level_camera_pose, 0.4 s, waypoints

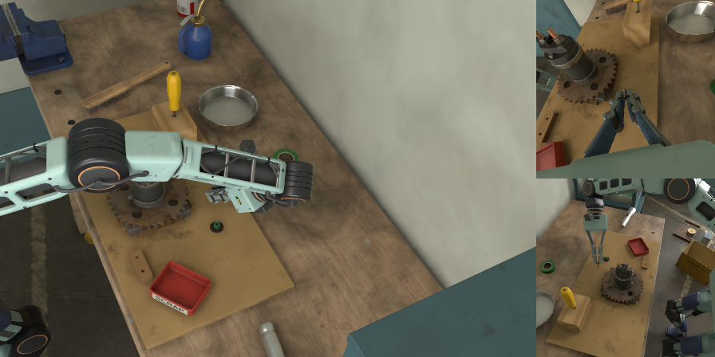R -23 1060 860, -51 73 46, 68 1 74, 8. Camera 1125, 6 76 65, 100 -8 0
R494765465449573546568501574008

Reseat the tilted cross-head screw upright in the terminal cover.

R484749476479595522577502564000
